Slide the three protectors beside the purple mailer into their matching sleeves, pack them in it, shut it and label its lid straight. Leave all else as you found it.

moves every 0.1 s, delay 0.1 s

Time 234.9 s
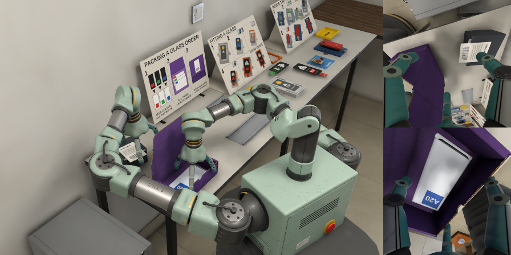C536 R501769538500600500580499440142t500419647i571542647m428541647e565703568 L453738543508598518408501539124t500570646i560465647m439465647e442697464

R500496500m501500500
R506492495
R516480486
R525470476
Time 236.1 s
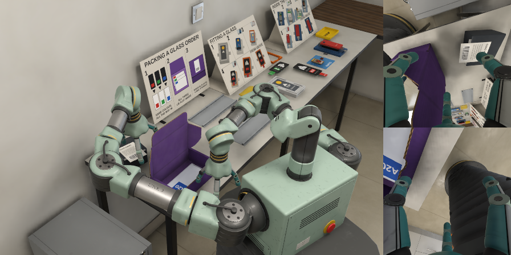C536 R523767515500600500581500441142t500418646i571541647m430541647e566703569 L453738543508598518408501539124t500570646i560465647m439465647e442697464

hold
hold
R502499499
R501499500 L503498499
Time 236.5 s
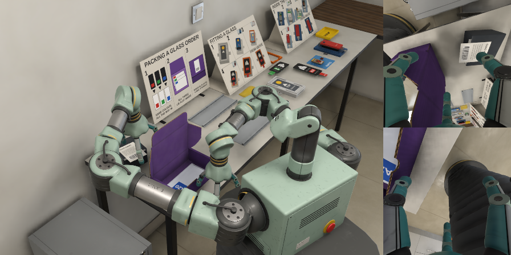C536 R523769515500600500581500441142t500418646i571541647m430541647e566706569 L453738543508598518408501539124t500570646i560465647m439465647e442697464

R498499502 L509499495500498501500
R494499504 L516499492
R494499504 L519500491500501500500
L519500492501506499500
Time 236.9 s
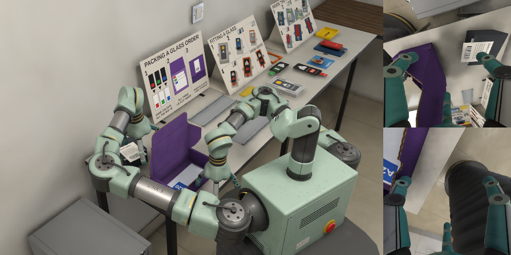C536 R521769516501600500581499441142t500418646i571541647m430541647e566706569 L456738542507598519407500537124t500570646i560465647m439465647e442697464

R499499501 L518502492502507499500
L519504490503506499500
L520507487503505499500
L521510486503506498500i500499500m500500499
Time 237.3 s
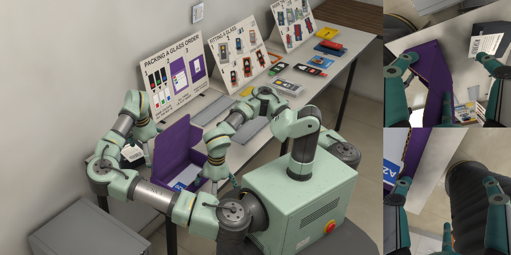C536 R521769516501600500581500441142t500419647i571541647m430541647e566706569 L462739539510597520410500544124t500570646i561466647m439465647e441698461

L521512486502507498500
L520514487502507498500
L519514488501507499500m501498500
Rt500498499 L517514490501506499500m502497500
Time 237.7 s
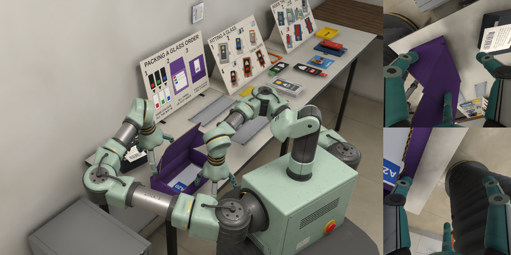C536 R521769516500600500581500441142t500420647i571541647m430541647e566706569 L468744535513597523414500550124t500570646i561466647m438468646e439703458

L513511493500505500500
Rt500495498 L508508496i499498500m503496501
Lm505492501
Rt500492497 Lm505490501
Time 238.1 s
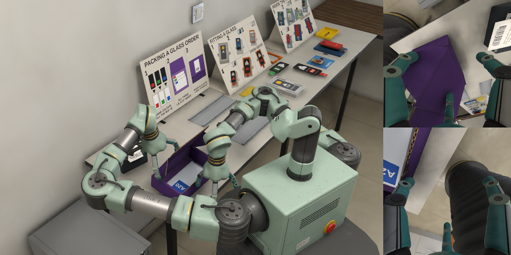C536 R521769516501600500581500441142t500423648i571541647m430541647e566706569 L471746533515596524416500554124t500570646i561465646m436472646e438706456

Rt500491497 Lm506488501
Rt500490496 L503502499m506487501
Rt500490496 L499496504498500502500m506487501
Rt500489495 L493489509497499502500m507486500
R499499502500500501500t500488495 L487484514497497503500m506489500
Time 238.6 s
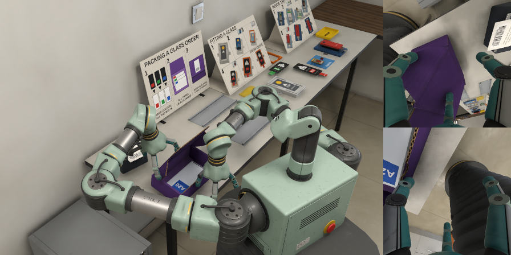C536 R521769516501600500581499441142t500422648i571541647m430541647e566706569 L471746533516596524415501553125t500570646i561464646m437470646e438706456

L482482515496495503500i500501500m505491500
R501498500 L479483515497493503500m503495500
L478485514497492503500m503495500
R504498497500501500500t500499499 L479489512497491503500m501499500
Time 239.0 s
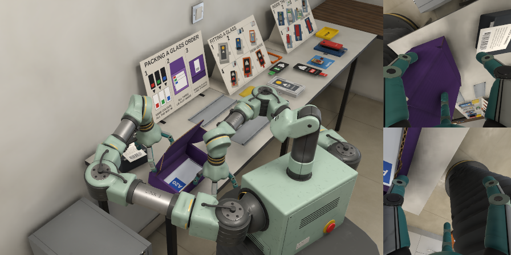C536 R521769516500600500581500441142t500413644i571541647m430541647e566706569 L465741538512597520412501548125t500570646i561464646m443458647e440700460

R506499496t500505502 L481492510497491502500m499501500
R506499496500501500500t500507503 L488495507498493502500m497504500
Lm496507500
hold
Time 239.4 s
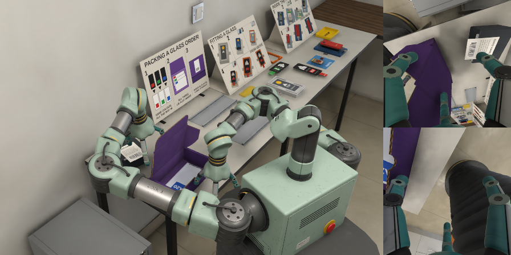C536 R522769515500600500580500440142t500415645i571541647m430541647e566706569 L458738542508598518408501539125t500570646i561465646m443458647e442697464

L501498500m498504500
hold
R502496501500501500500
R507479507500505501500 L502499498
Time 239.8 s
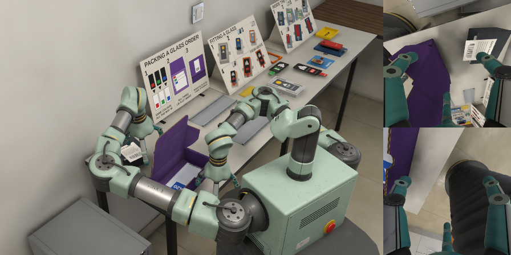C536 R522769515500600500580500440142t500418646i571541647m430541647e566706569 L458738542507598518408500538124t500570646i561465646m440465647e442697464

R512461516500510502500 L503499496501500500500
R514452527500519504500 L503500495
R513456535500526505500 L504500495501499499500
R510463542500530507500 L503500495
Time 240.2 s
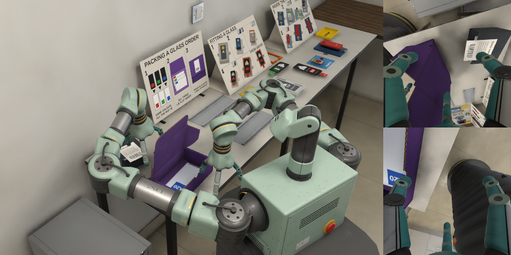C536 R525758521497600500571502429142t500418646i571541647m430541647e572700572 L458739541507598519408500538124t500570646i561465646m440465647e441697463

R505469546500532508500 L503500495
R497476551499532509500 L503500495501500500500
R489483554498532510500 L503500495
R482488556497532511500 L503500494501500500500
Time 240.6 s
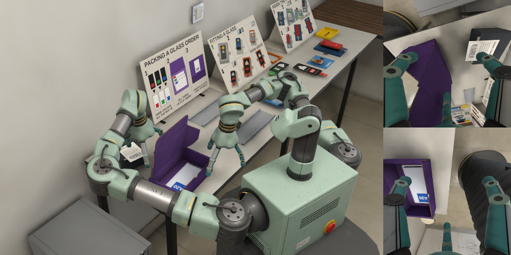C536 R525748537488599502539506408142t500418646i571541647m430541647e586696578 L459739540508598520407500537124t500570646i561465646m440465647e441698461

R477491554497531511500 L503500495501499500500
R466493548496531510500 L503500495
R455496538496529509500 L503500495501499499500
R453498518497522507500 L502500494501500499500
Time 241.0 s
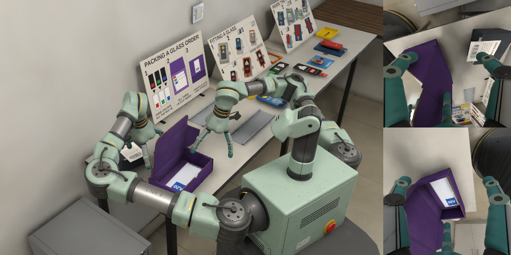C536 R515745555477597503503504400142t500418646i571541647m430541647e593699580 L459739538508597521407500537124t500570646i561465646m440465647e440699459

R460500500499513505500 L502500494
R475500492500506503500 L502499496501500500500
R489499493
hold
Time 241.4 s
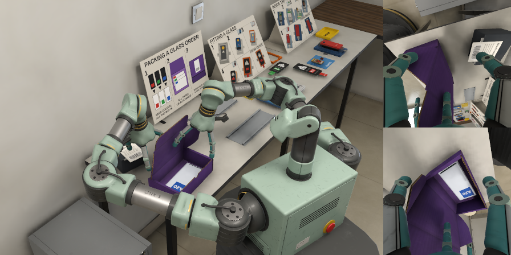C536 R502745557473596505486502401142t500418646i571541647m430541647e584701578 L459740537509597522407500537124t500570646i561465646m440465647e439700457

L502499500
hold
hold
R501499499
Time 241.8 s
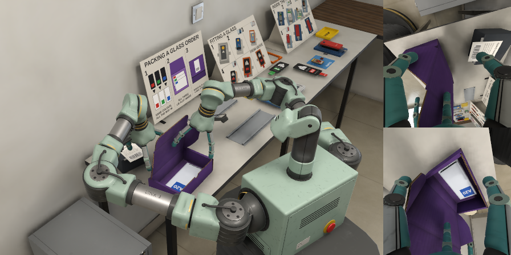C536 R502745557473596506486502401142t500418646i571541647m430541647e583701577 L460740537509597522407500537124t500570646i561465646m440465647e439700457

hold
hold
L501499499
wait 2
R500498498499502499500 L503498499500497500500
R498497496498504498500 L505498499500495500500
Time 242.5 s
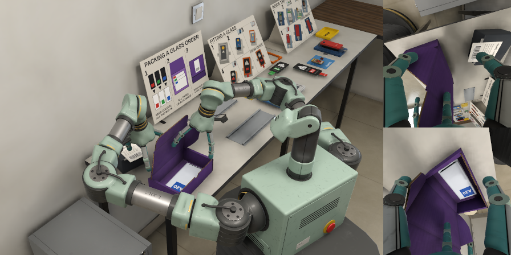C536 R502745557473596506486502401142t500418646i571541647m430541647e583701577 L459740537509597522407500536124t500570646i561465646m440465647e439700457

R495495494496506497500 L505498500500492500500
R493494493495506496500 L504498502500491500500
R492493492495505495500 L503497503500491500500
R492493492496505495500 L504497504500491500500
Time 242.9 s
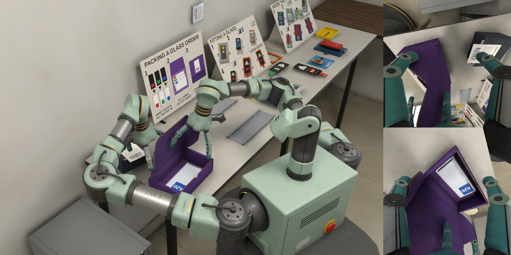C536 R500744555477597503480498402142t500417646i571541647m430541647e580700576 L460740537507597523404500528124t500570646i561466646m440465647e439700457

R492494491497504496500m499500500 L506497505500492500500i499499500
R494496491t500501501 L507498505500493500500i498499501
R496498493 L506498504
Rt500502501m498501499 Li497499501
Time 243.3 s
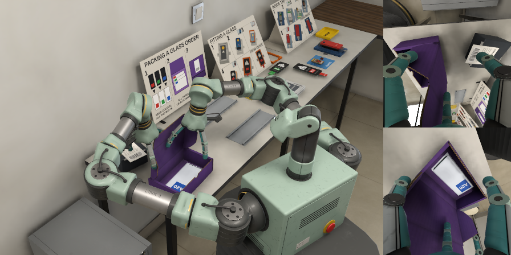C536 R497742552481598500475496403142t500417646i571541647m430541647e574698573 L461740538505597523402500519125t500570646i563466646m440465647e440700459

Li496499501
hold
Rm498500499 Li495499500
Rt500502500m498500499 L502498500i495498500
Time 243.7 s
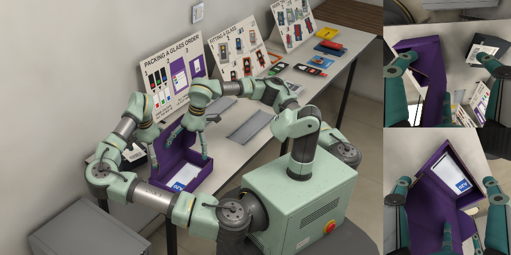C536 R497743551481598500475496403142t500418647i571541647m430541647e574698572 L462739539505597523402500518125t500570646i562466647m440465647e440700460

R500499496500500501500 L505499502501498500500
R498500493500500502500 L507499504
R498501491501499502500 L510500507501499500500
R500501491502497502500t500502501 L510500507501500500500
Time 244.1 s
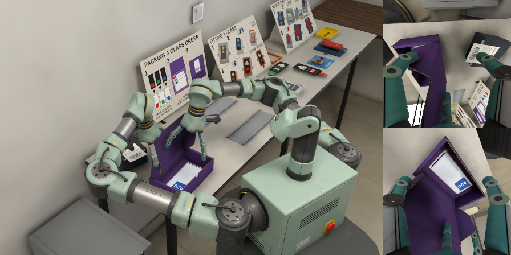C536 R496743550480598500475495403142t500418646i571541647m429541647e573698572 L463740540504597524401500517124t500570646i561465646m440465647e440700460

R507501493501490501500 L510500506501502500500i496498501
R514501495500483500500m501500500 L510500503502503500500
R519501497498477499500 L509501501502504500500i495499501
R521501498498474499500 L509502499502504500500
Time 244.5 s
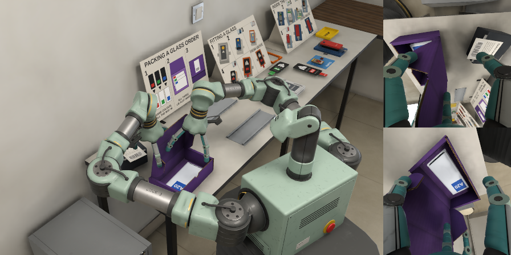C536 R498743548479598499488496401142t500418646i571541647m429541646e574699573 L466740542505597525402500520125t500570646i562464646m440465647e441700463

R522502499497473499500 L509503498502504499500
R523503501496473500500 L510504497502504499500
R524503502495474500500t500503502 L510505497502505499500i495500501
R525504502495474500500 L511505496502505500500
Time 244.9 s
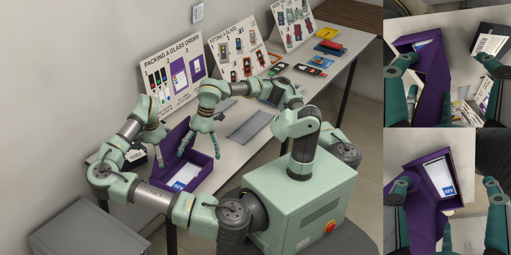C536 R506744548482598490519493402142t500418646i571541647m429541646e580700576 L468741541507596527403500525124t500570646i560464647m440465647e440702462

R524506502496475501500t500502501 L512506496503505499500i496500501
R523508502497477502500 L512508495503505499500
R521510503498479503500 L512509494504505499500
R520510503498481502500 L512510494503505499500
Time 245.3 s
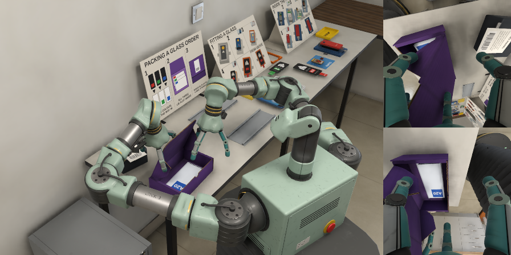C536 R513747549485597481545490411142t500420648i571541647m429541646e588702579 L472744540510595529405500531124t500570646i560464647m439467647e439705460

R515507502499486501500t500500499 L509507495m500497499
hold
Rt500499499 Li496501500
Rt500499500 Lm502496500
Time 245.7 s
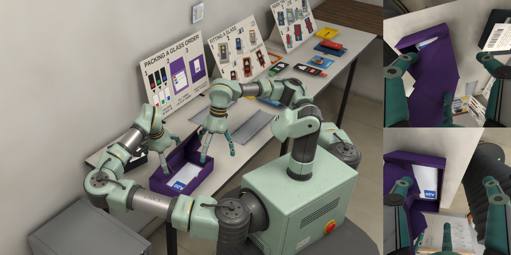C536 R518749549486596478558489419142t500420647i571541647m429541646e593704581 L474746538512594531406500534124t500570646i560464647m438467646e439708459

Rt500498500 Li497501500
R501499499500499501500 L503500499501501500500
R506503501500494501500 L505504499501503500500i497502501m502496500
R511507502500489501500 L508508498502505500500i497502501m502495500
R515510504499486501500 L510511497502506500500m502495500
R516512505499484501500 L512513497503507499500m502494500
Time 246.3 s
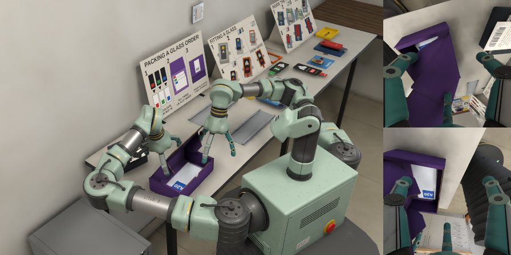C536 R519750550487596477562490422142t500418647i571541647m429541646e594704581 L475747538513594532407500536124t500570646i561464646m439467646e438709458

R517515507499482501500 L513517497502509499500
R517518507499480501500 L513520497502510499500
R512514506500484501500t500498499 L510516497501508500500
R507507503 L507509498i496502502m502496501
